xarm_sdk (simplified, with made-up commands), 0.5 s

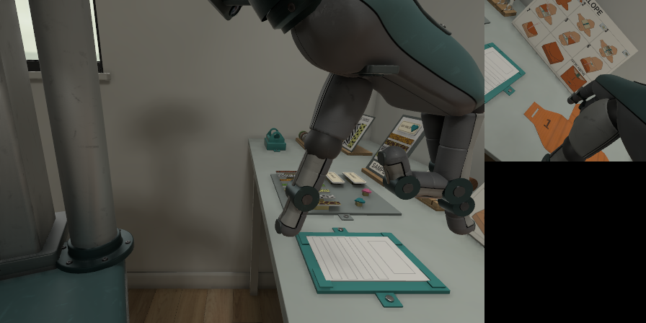R 179 367 1021, -1 0 -100, 36 93 0, 72, tips 15 -12 123, 16 105 124, 6 44 74. Base. Camera 292 217 1107, -88 39 -28, 40 92 2
arm.set_servo_cartesian([179.2, 367.4, 1021.4, -179.9, -0.4, 159.1])
arm.set_gripper_position(636)
arm.move_thumb(15.2, -12.3, 123.0)
arm.move_index(15.8, 105.4, 123.9)
arm.move_middle(6.1, 43.6, 74.3)
base.move(0.0, 0.0, 0.0)

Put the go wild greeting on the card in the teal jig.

arm.set_servo_cartesian([178.3, 367.2, 1022.2, -179.9, -0.4, 159.1])
arm.set_gripper_position(635)
arm.move_thumb(15.0, -12.0, 123.1)
arm.move_index(15.9, 105.6, 124.2)
arm.move_middle(6.0, 43.6, 74.2)
base.move(0.0, 0.0, 14.3)
